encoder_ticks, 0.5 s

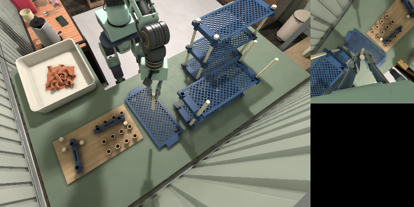R joints 19 33 15 79 -14 61 31, 623 -118 1136, 14 -10 -98, -54 -84 1, 15. Torso joints 444. Base. Camera 887 -286 1738, -34 23 -91, 53 84 1
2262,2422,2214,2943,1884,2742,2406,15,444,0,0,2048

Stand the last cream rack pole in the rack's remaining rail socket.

2127,2415,2220,2874,1874,2828,2522,0,444,0,0,2048
